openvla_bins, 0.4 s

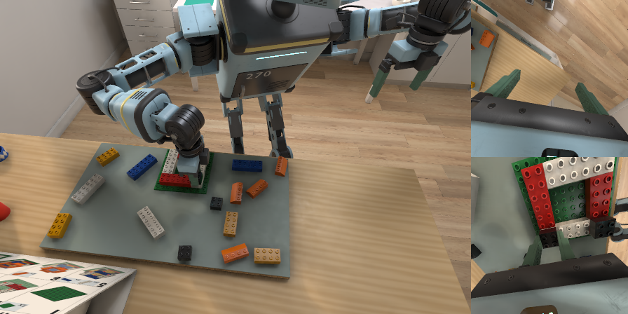R -116 56 755, 0 64 77, 10 -77 63, 30. L 414 -178 666, 0 63 77, 97 -19 15, 110. Base. Camera 683, 0 -63 -77

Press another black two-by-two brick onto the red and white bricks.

128 124 123 128 128 128 96 128 128 128 128 128 128 255 128 128 128
